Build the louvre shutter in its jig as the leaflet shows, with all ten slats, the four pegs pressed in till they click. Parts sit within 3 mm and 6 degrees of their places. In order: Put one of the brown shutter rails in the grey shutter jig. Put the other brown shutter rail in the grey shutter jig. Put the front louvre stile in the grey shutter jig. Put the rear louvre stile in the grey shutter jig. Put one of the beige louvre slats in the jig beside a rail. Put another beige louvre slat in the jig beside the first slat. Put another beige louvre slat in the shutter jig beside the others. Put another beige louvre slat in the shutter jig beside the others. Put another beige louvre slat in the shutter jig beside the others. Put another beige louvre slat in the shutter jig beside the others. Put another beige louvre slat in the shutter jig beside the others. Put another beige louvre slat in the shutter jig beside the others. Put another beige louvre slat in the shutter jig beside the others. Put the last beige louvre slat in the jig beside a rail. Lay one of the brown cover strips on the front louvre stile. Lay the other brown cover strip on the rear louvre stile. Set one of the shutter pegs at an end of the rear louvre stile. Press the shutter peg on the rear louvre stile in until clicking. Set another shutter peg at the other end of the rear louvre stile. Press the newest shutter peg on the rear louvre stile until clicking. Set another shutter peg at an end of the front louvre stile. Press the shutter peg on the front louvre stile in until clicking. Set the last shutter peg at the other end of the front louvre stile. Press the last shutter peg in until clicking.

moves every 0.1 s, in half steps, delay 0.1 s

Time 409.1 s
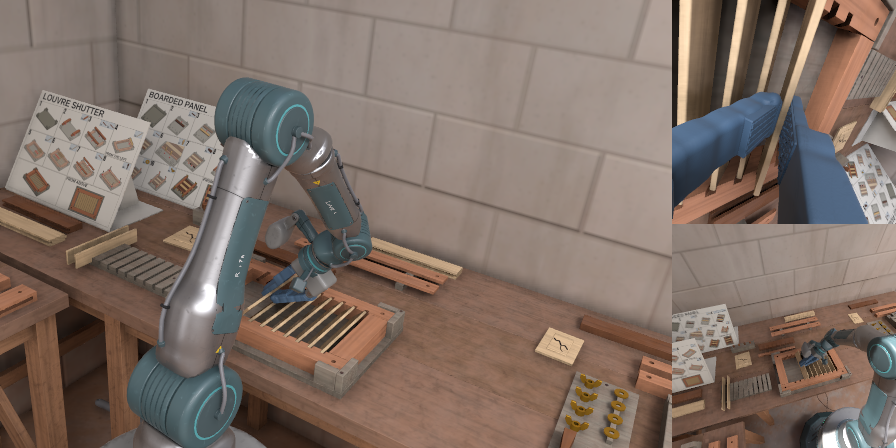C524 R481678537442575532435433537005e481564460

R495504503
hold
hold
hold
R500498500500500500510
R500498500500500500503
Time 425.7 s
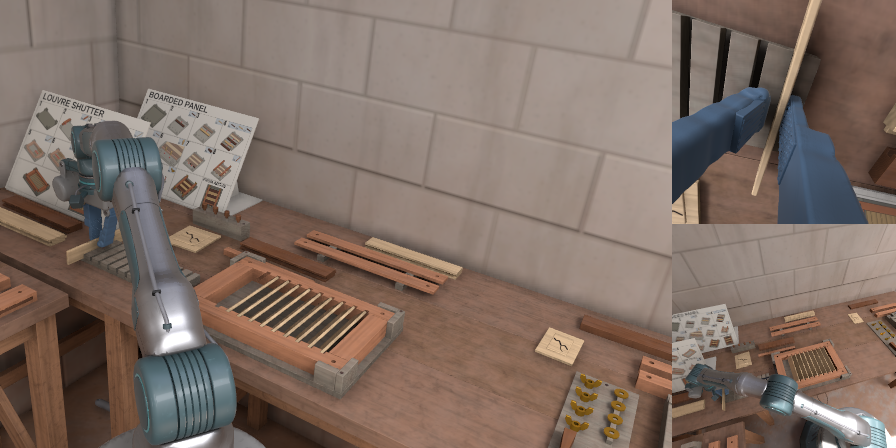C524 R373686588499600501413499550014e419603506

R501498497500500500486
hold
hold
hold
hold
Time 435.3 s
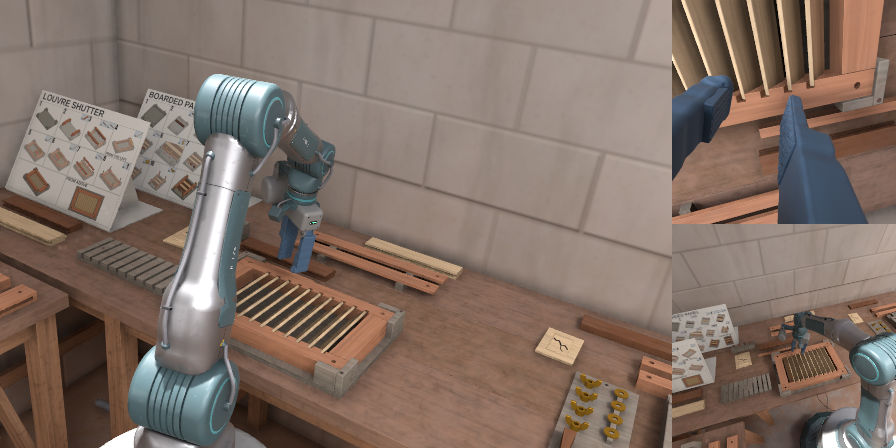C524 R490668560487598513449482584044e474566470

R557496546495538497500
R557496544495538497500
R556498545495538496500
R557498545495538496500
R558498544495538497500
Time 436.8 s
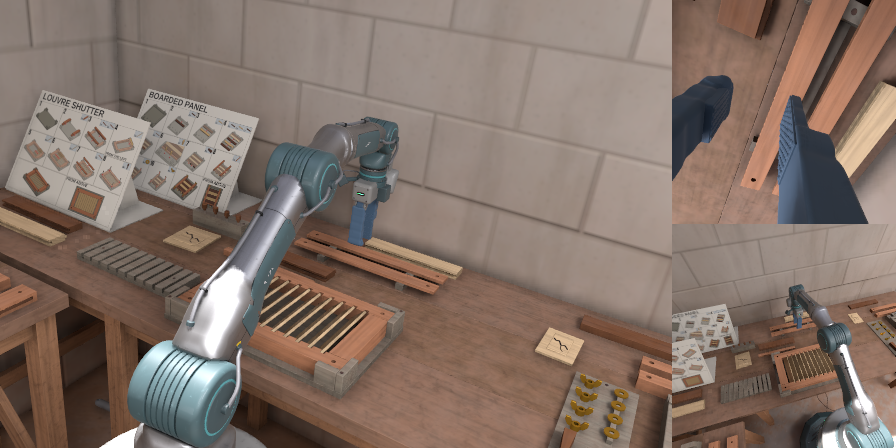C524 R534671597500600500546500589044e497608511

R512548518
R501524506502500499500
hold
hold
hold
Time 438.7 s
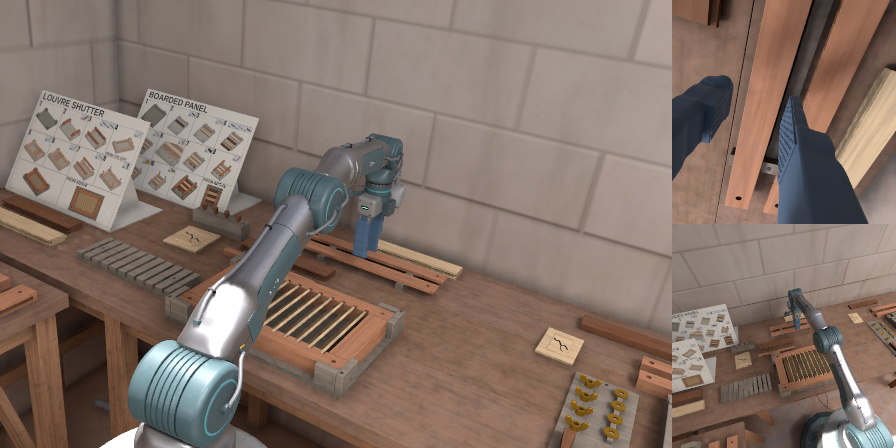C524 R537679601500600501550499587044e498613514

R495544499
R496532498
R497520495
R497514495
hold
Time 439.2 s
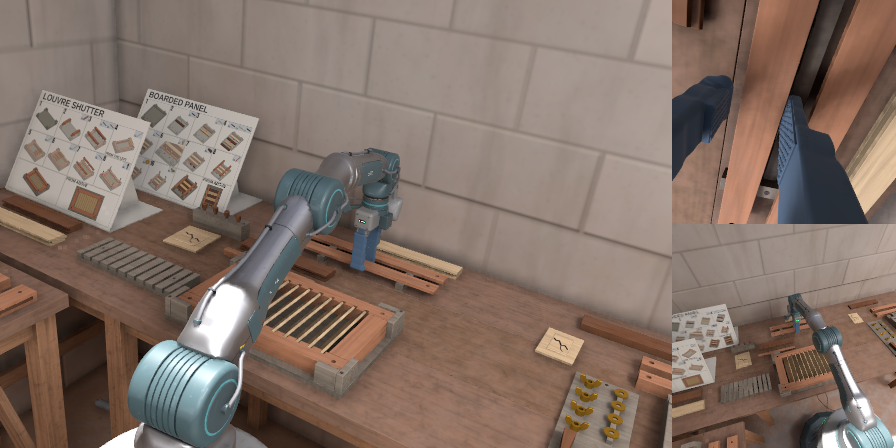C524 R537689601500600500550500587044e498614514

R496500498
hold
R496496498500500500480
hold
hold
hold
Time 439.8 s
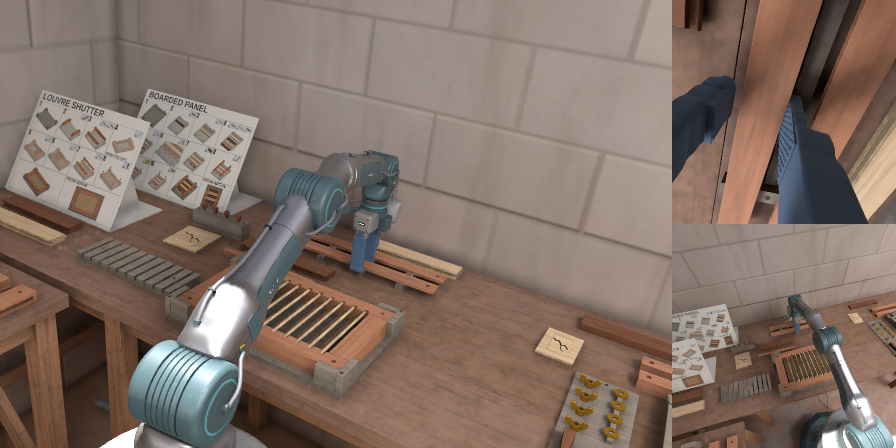C524 R536690601500600500550500586035e498614514

hold
hold
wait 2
R498470497
R498440497
R494408490
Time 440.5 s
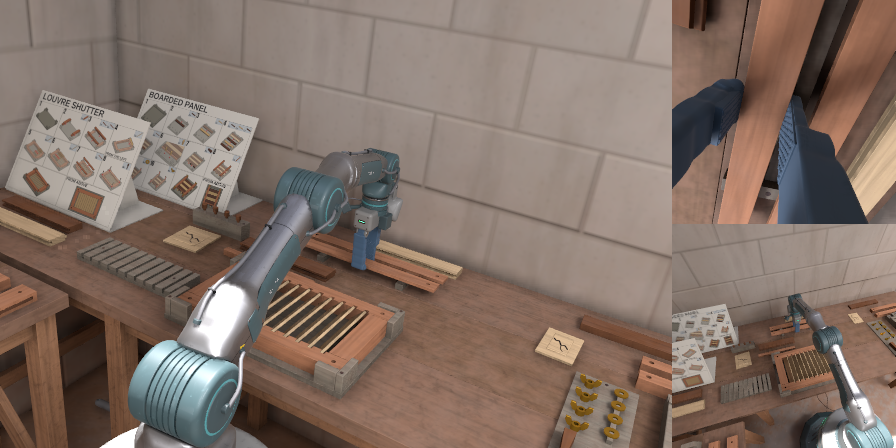C524 R536684600500600500550500587035e498612513

R487400478
R474412455502500499500
R459436434503500498500
R446464416503500498500
R439484408503500498500
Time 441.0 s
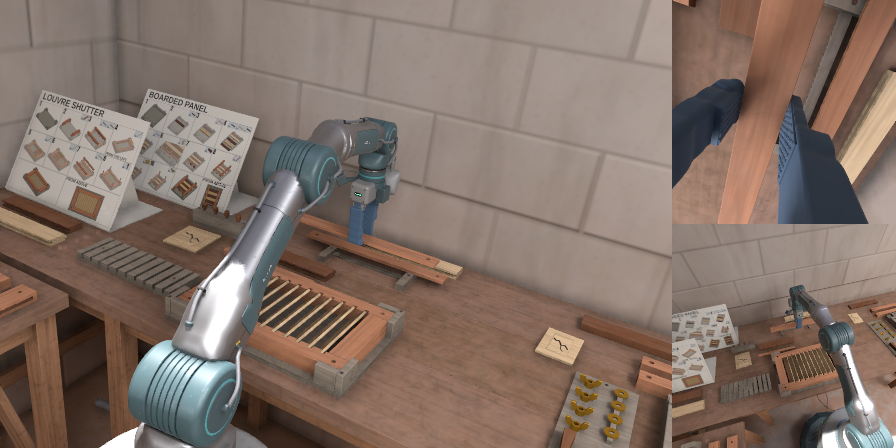C524 R529666588501600503550497586035e491590499

R436496405503500498500
R436496406
R437496405502500499500
R437498405503500498500
R437496405503500498500
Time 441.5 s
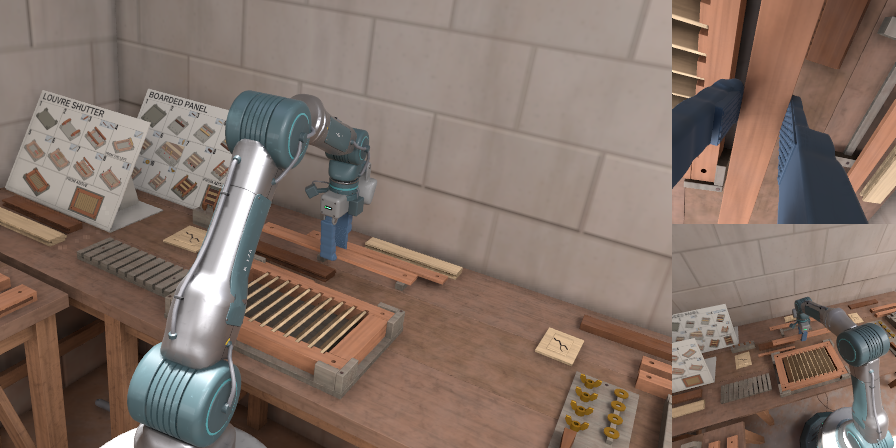C524 R513666563504600507550492586035e478569476

R437496405504500500500
R437496405503500501500
R437498405502500499500
R438498406502500499500
R438498406503500498500
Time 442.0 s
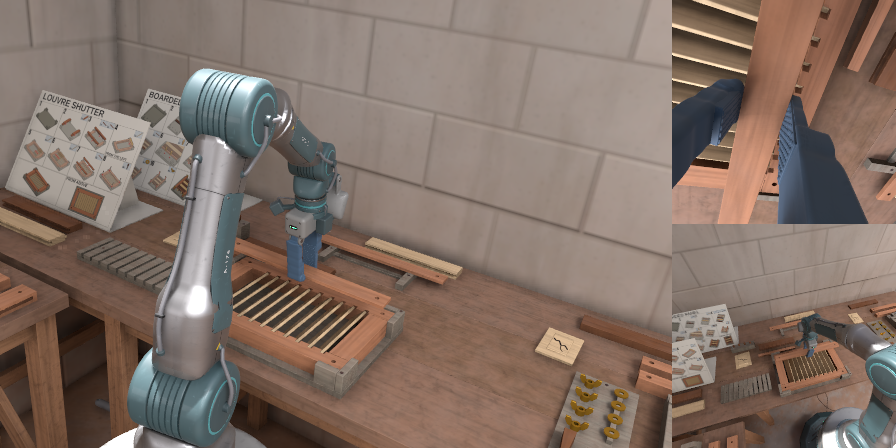C524 R497666539505599511550487586035e467559451

R440496405504500500500
R438498406504500500500
R441506411
R447518422502500499500
R467530447
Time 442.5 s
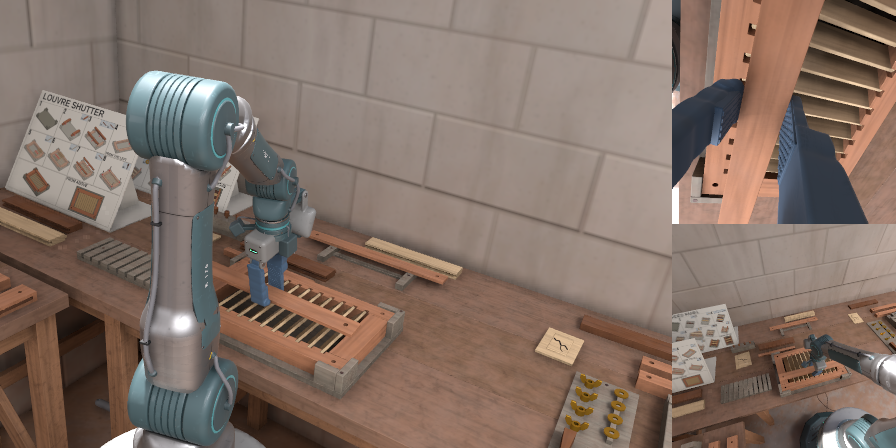C524 R482668516507599516550483585035e459557426

R485536474
R496526493
hold
hold
hold
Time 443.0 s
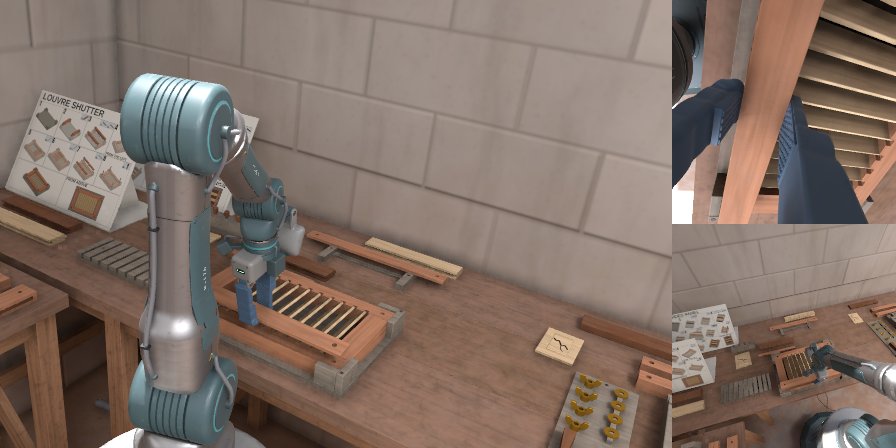C524 R480674512507599515550483585035e459557426

hold
R500498500
R503498501
hold
hold
R499498498
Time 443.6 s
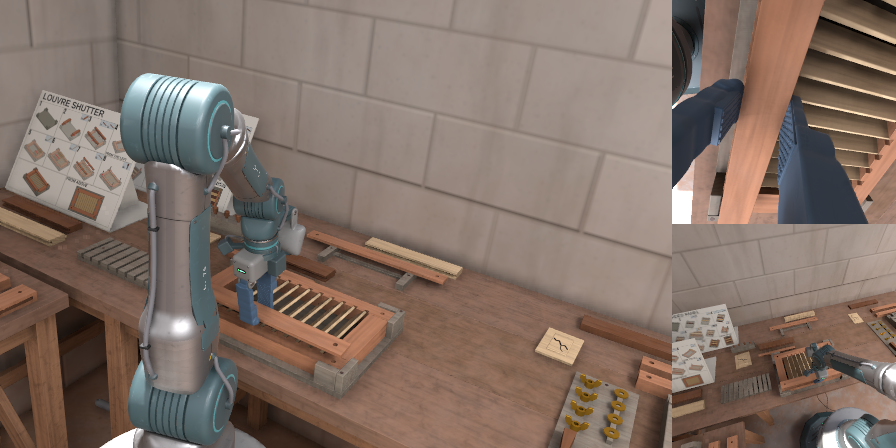C524 R481674513507599515550483585035e460557427

hold
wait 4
R496512500
R494526501501500502500
R494526501
R496516498501498502500
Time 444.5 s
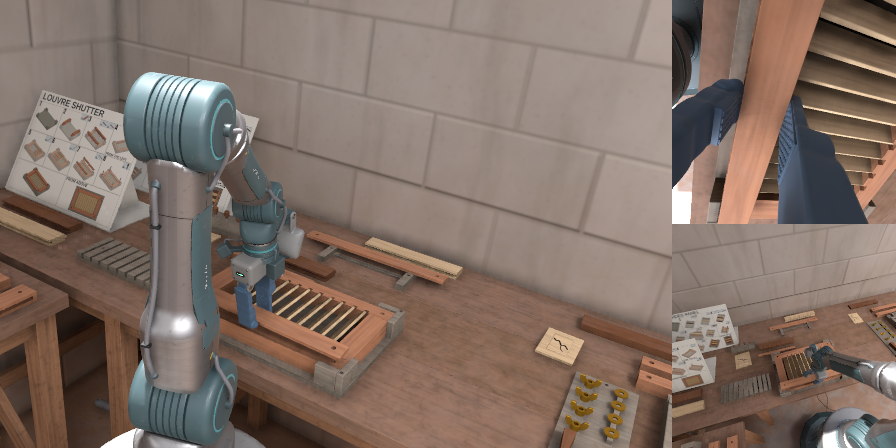C524 R480678513506599515550484585035e460557430

R500508496
R502504496
R507500496
R508498493
R506500494499502498500
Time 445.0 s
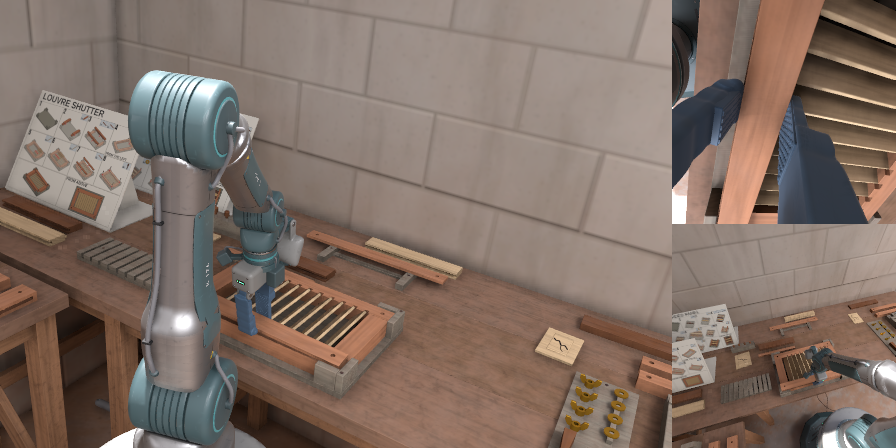C524 R481680513506599516549484585035e460557431

R502504496498502497500
R499504498498500497500
R496504498
R496502498499500498500
R495500499
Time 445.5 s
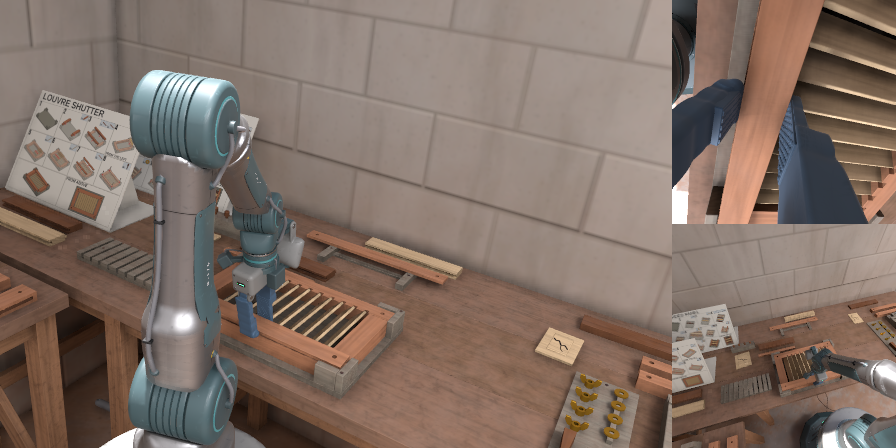C524 R481681512508599515549484585035e461557432

hold
hold
R499498498
hold
hold
hold
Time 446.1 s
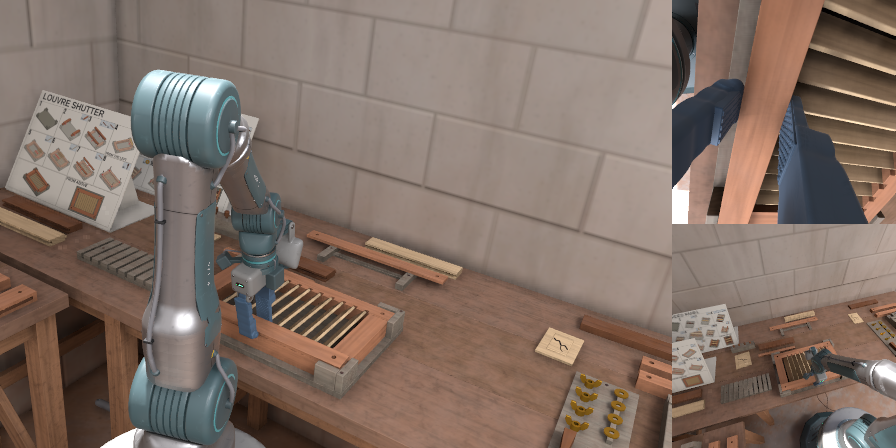C524 R481681512508599514550484585035e461557432

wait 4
R499498498500500500510
R499498498500500500509
hold
hold
hold
R500496500
R499496503
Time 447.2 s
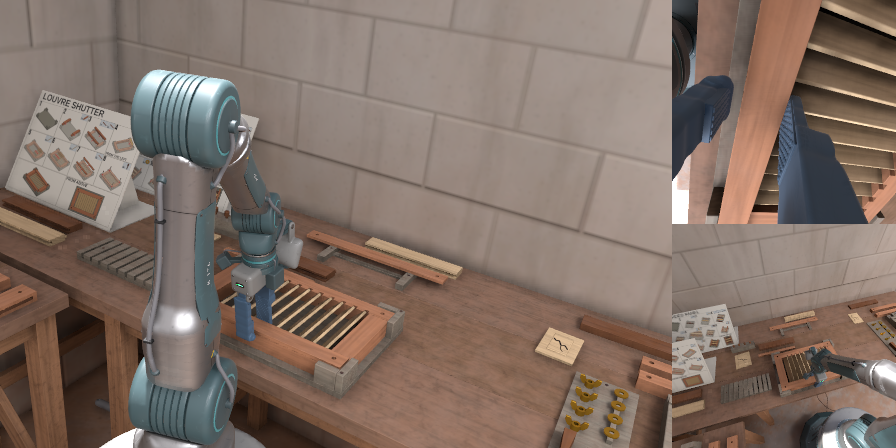C524 R481681512508599514549484585044e461557432

R499496503502500499500
hold
hold
R499492498
R499468498
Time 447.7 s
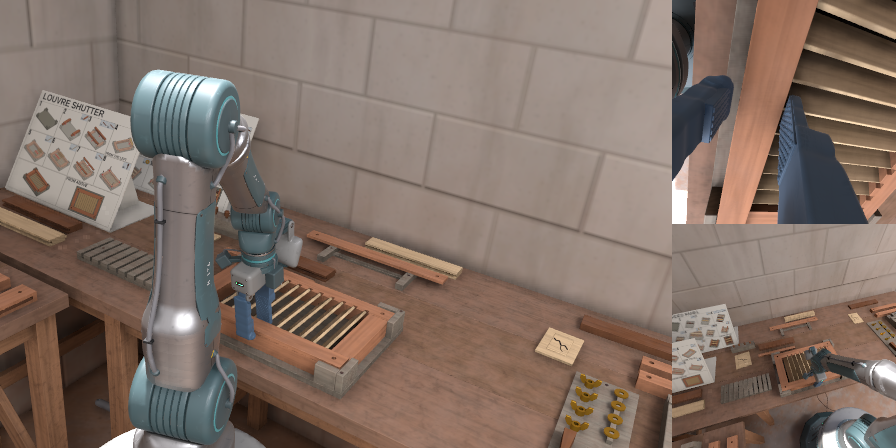C524 R481681513508599515549483585044e461557432

R499444498
R501436497
R501444497
R499466498
hold
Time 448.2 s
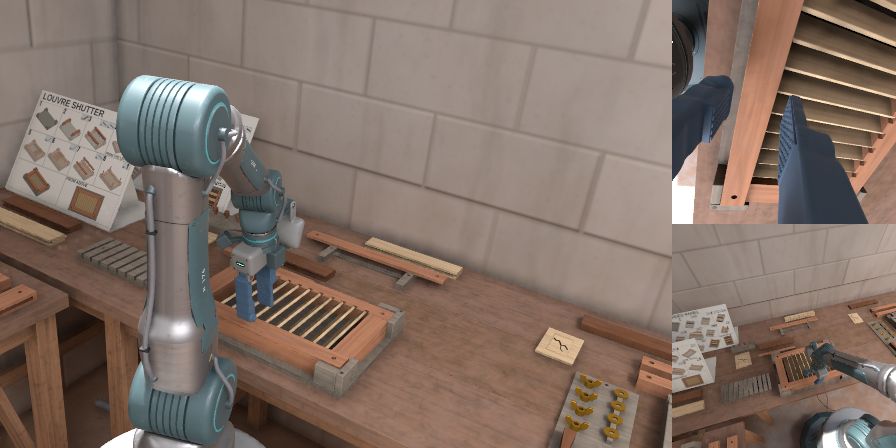C524 R481669513508599515549483585044e459557424

hold
hold
R501498497 B500501500
B504507500
B511518500
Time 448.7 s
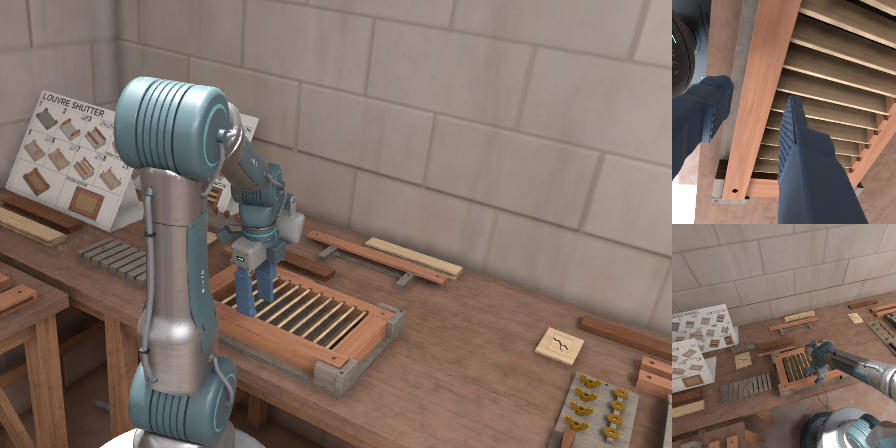C524 R480668513508599515549483585044e458557424

B520531500
B526542501
B530549501
B531551501
B530549501
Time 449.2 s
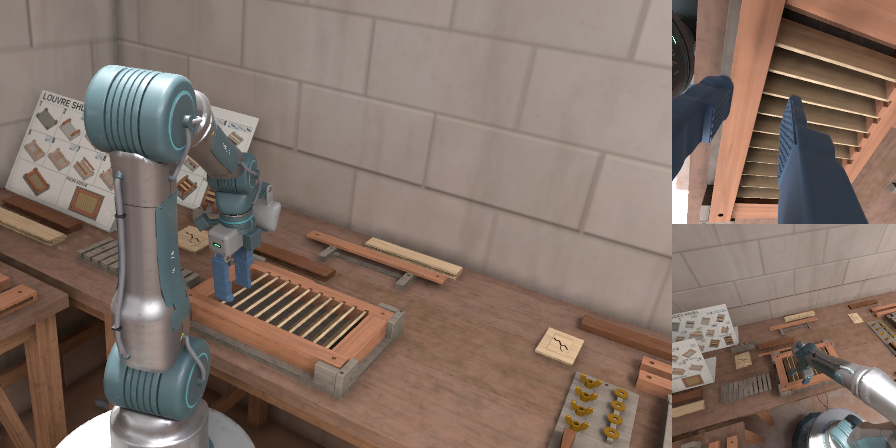C524 R463668528508599515549483585044e440557440

B526543501
B520533500
B512520500
hold
hold
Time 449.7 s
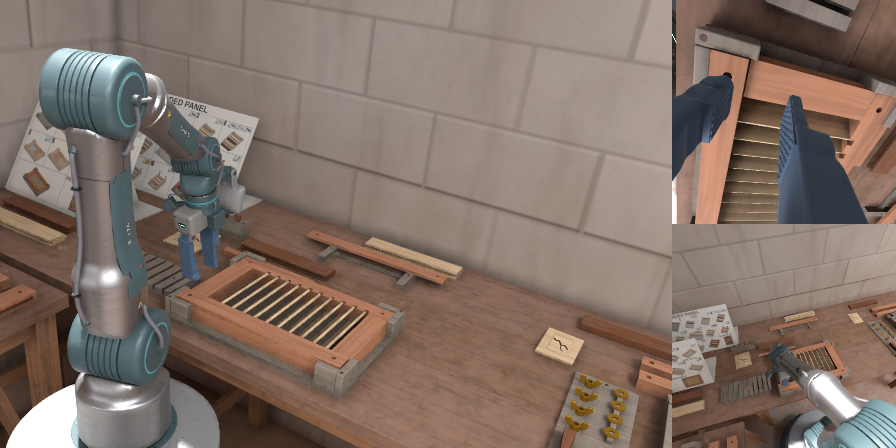C524 R448668541509599514549483586044e427557451

hold
hold
R515498510500484500500
R533498521497466499500
R549500533497452499500
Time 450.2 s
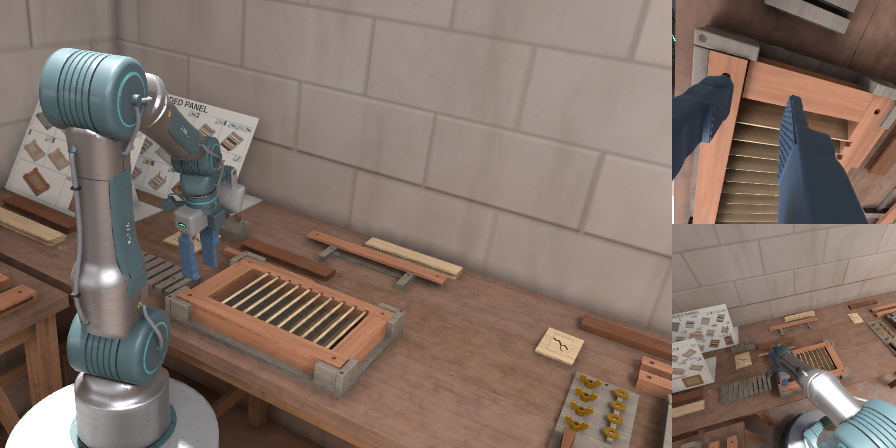C524 R449668542508599515546483587044e427557452

R559498540497442499500
R564498542497436499500
R564498542496434499500
R564498543496434500500
R565498542498436500500
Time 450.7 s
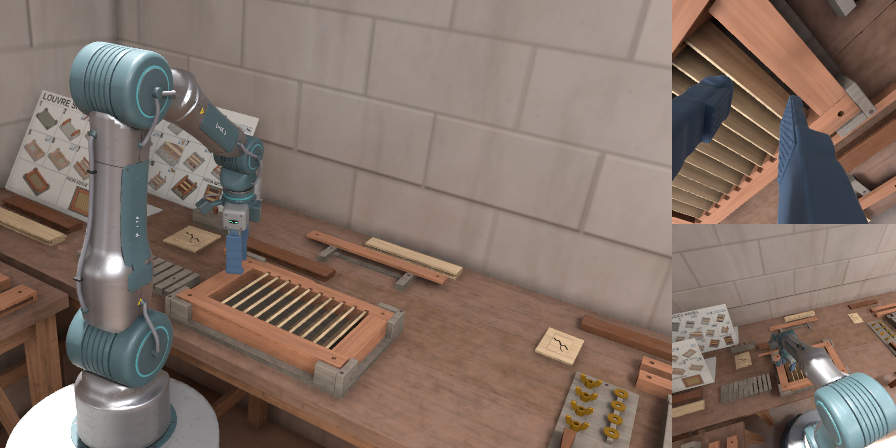C524 R466668553500599513490487599044e434558471

R564498542498436498500
R563498540497434497500
R563498541496434498500
R563500542497436498500
R564500542498436499500
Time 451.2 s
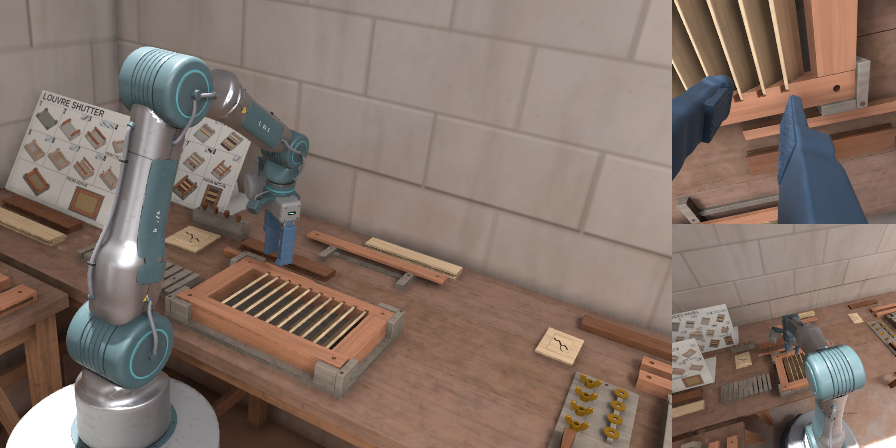C524 R483668565494599508437490577044e446563488

R564498543499434499500
R565498542500436497500
R564498542499436496500
R564498542500436496500
R565498542500434496500
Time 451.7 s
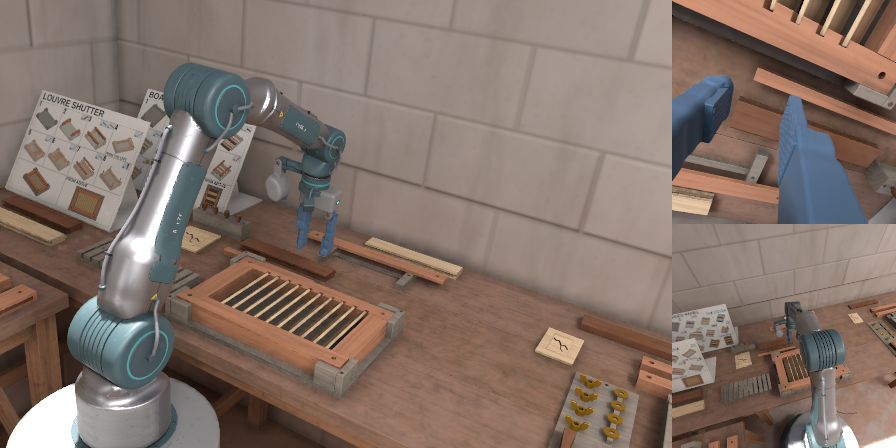C524 R500668577493600503405492529044e458571502

R564498542503436495500
R563498543504436496500
R564498542502436496500
R566500542500436496500
R564498542501436494500
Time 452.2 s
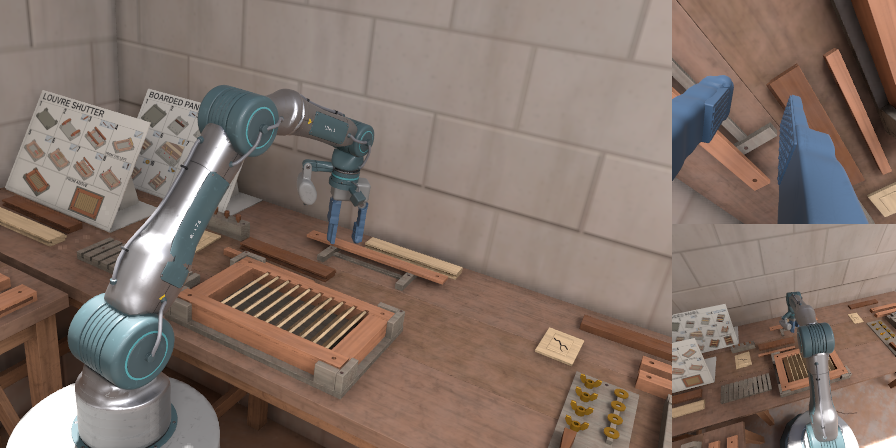C524 R517668588495600500404495471044e469583514

R563498542502434494500
R563498543503434495500
R563504542502438497500
R557526538503444497500
R547550533502454496500
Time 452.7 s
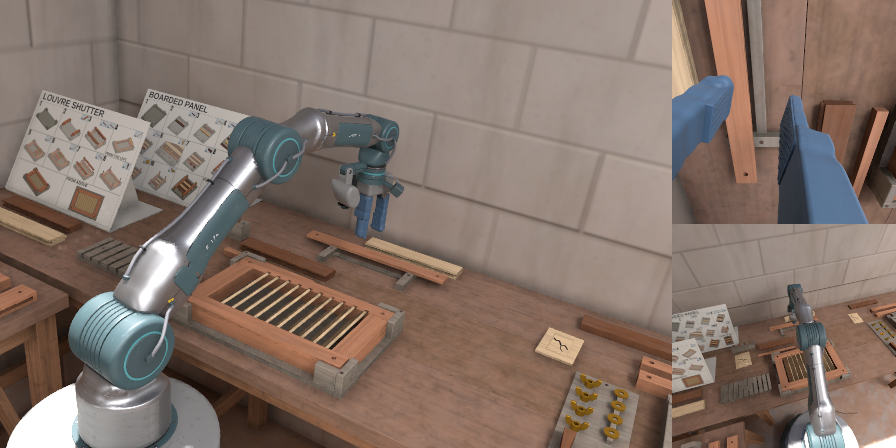C524 R535669600498600500436499423044e480601525

R527558522500474497500
R510548512501490497500
R501526502
hold
hold
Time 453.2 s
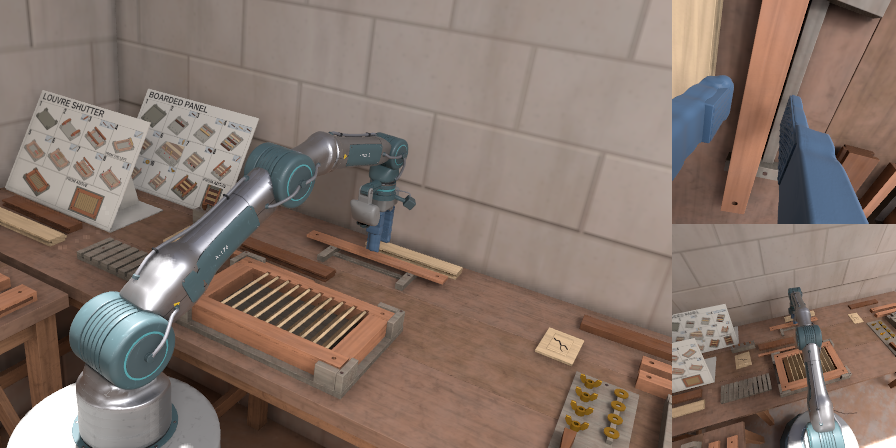C524 R540680604500600500450500413044e483608529

hold
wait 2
R496496498
R495496499
hold
hold
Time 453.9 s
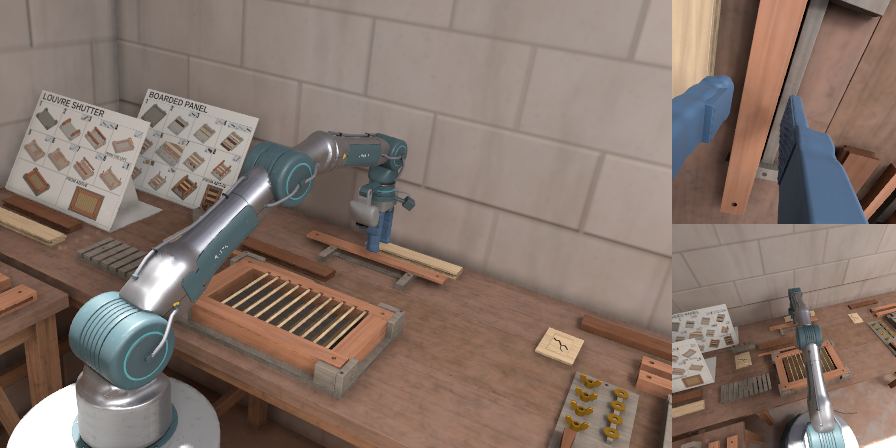C524 R540680604500600500450500413044e483608529

hold
R497510502501500502500
R497522506502500503500
R497524506
R497516502
R496516498
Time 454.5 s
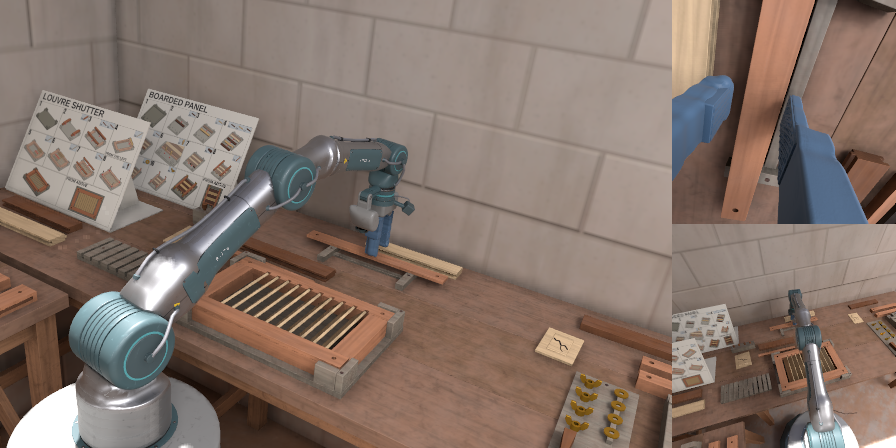C524 R540685606499600500450500413044e483610530

R498520497
R499518498
R498512501
R498506501
hold
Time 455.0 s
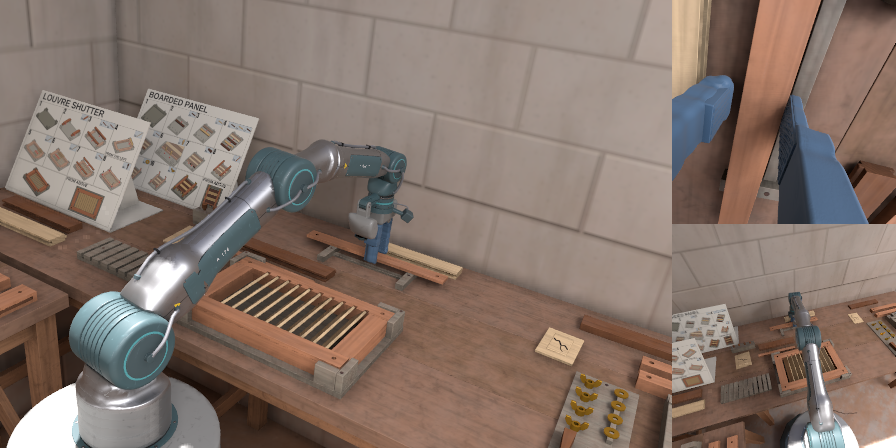C524 R540689606499600501450500413044e484612531

hold
R496496498500500500480
hold
hold
hold
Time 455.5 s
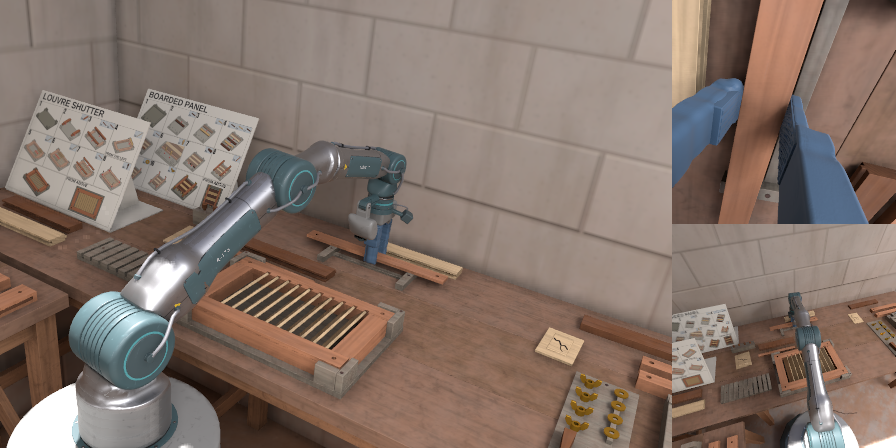C524 R540689606499600500450500413035e484612531

hold
hold
R498472497
R497444495
R493414488
R485406479
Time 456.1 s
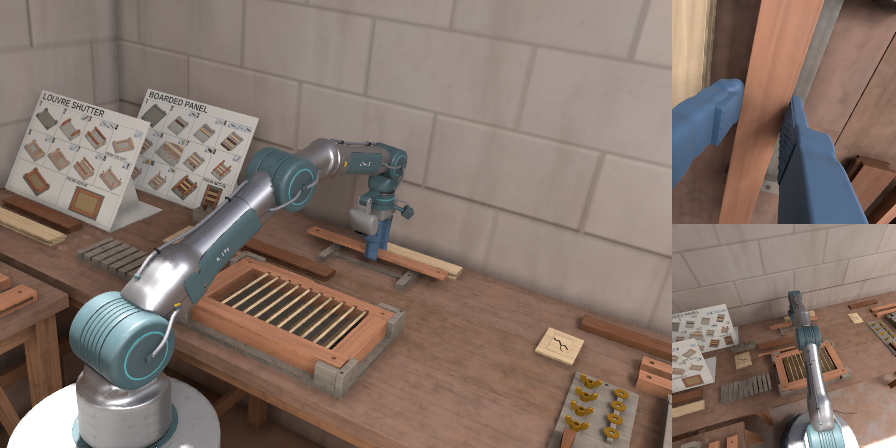C524 R540684606499600500450500413035e484610530

R469420455498500501500
R451448431495500503500
R439472415493500504500
R436488410493500504500
R436496410493500504500
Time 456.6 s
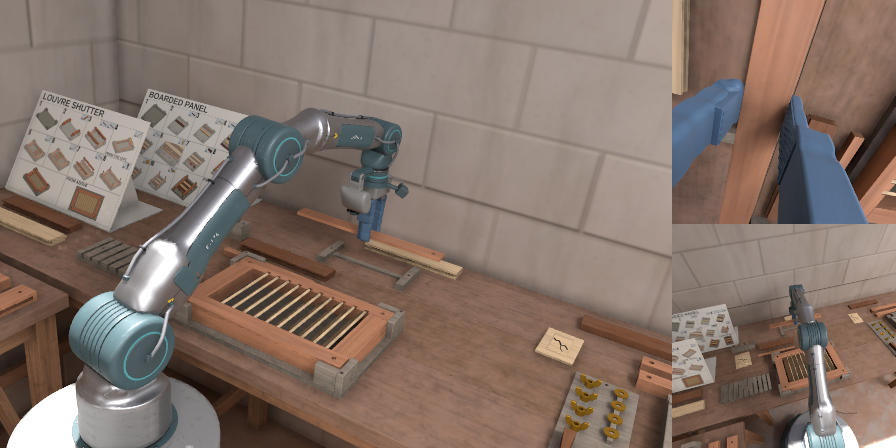C524 R529668591497600498450497414035e473587516

R436496410493500504500
R436494410491500505500
R436496410491500505500
R438496409494500506500
R438496409494500506500
